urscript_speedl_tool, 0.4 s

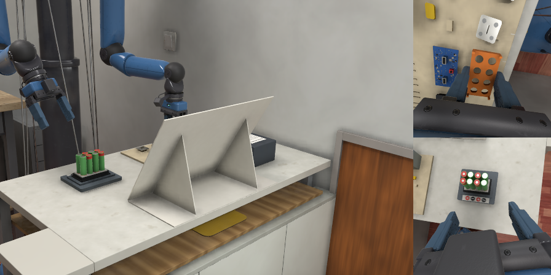R -428 388 1323, 48 84 -25, -46 0 -89, 94. L -104 513 1638, 0 100 0, -70 0 71, 45. Base. Camera 562, 1 31 95, 100 -4 0

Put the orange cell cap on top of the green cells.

speedl(in_tool([0.000, 0.000, 0.000, 0.00, 0.00, 0.00]), a=5) # right
rq_move(0) # right
speedl(in_tool([0.267, -0.079, -0.055, 0.00, 0.01, -0.02]), a=5) # left
rq_move(161) # left
set_base([0.000, 0.000, 0.000])
